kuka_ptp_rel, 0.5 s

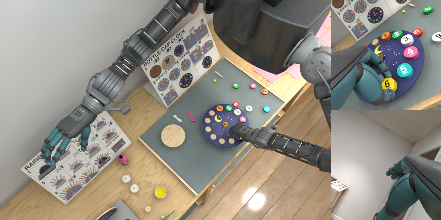R joints 57 12 -30 92 5 -57 32, 747 -83 649, 72 16 -67, 67 6 74, 96, tips 15 -12 123, 21 106 124, 4 106 125, -13 107 122. L joints 37 61 -109 118 32 -18 -10, 164 148 60, 0 0 -100, -2 100 0, 23, tips 15 -27 124, 24 -65 125, 5 -65 125, -10 -43 56. Torso joints 560. Base. Camera 677 313 1439, -24 -34 -91, -71 70 -8

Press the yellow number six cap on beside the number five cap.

R: PTP_REL {A1 0.01, A2 0.06, A3 0.02, A4 0.03, A5 0.07, A6 -0.03, A7 -0.06}
L: PTP_REL {A1 -0.64, A2 -0.86, A3 0.26, A4 -1.20, A5 -0.34, A6 0.41, A7 0.20}
L: GRIP(8.4)
